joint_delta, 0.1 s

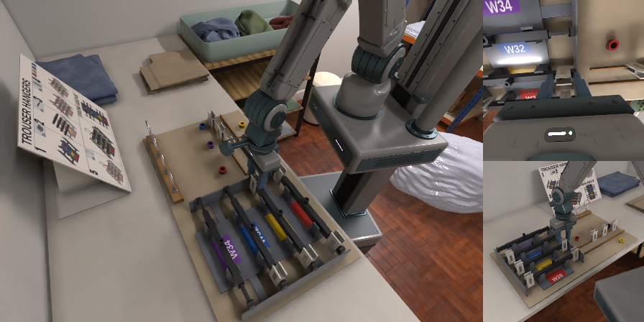R joints -31 32 -2 115 2 32 10, 459 220 96, 1 0 -100, 29 -96 0, 40. Torso joints 522. Base. Camera 602 630 647, -16 -64 -75, -98 20 4

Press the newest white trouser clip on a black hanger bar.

R499488499499499512501500 B500500500
